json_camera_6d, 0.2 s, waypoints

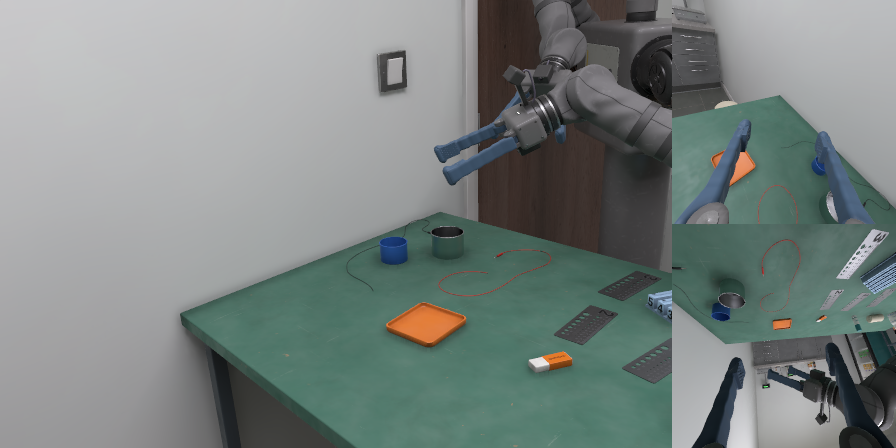R 389 -186 1233, -45 81 -39, 79 15 -60, 124. L 197 -107 1054, -87 43 22, 3 -42 91, 100. Camera 535, -8 -94 -34
{"right": {"position": [0.389, -0.186, 1.233], "rotation": [0.427, 0.570, 0.702, 0.787, 0.148, -0.599], "gripper": 0.124}, "left": {"position": [0.197, -0.107, 1.054], "rotation": [-0.487, -0.799, -0.353, 0.025, -0.417, 0.909], "gripper": 0.100}}

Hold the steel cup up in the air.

{"right": {"position": [0.389, -0.187, 1.233], "rotation": [0.427, 0.571, 0.702, 0.788, 0.147, -0.598], "gripper": 0.124}, "left": {"position": [0.175, -0.108, 1.083], "rotation": [-0.526, -0.780, -0.339, 0.047, -0.424, 0.904], "gripper": 0.100}}
